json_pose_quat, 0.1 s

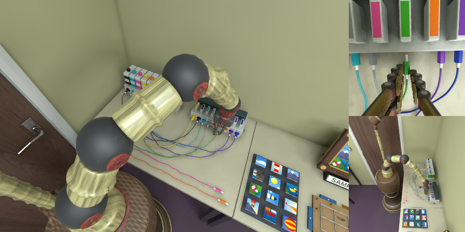R 640 -271 876, 9 0 -100, 1 -100 0, 13. Base. Camera 60 -253 1708, 54 25 -80, 44 -90 2
{"arm": {"position": [0.640, -0.271, 0.876], "rotation": [0.002, -0.999, -0.005, -0.045], "gripper": 0.013}, "base": [0.000, 0.000, 0.000]}

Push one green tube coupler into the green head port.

{"arm": {"position": [0.643, -0.272, 0.876], "rotation": [0.002, -0.999, -0.005, -0.047], "gripper": 0.000}}
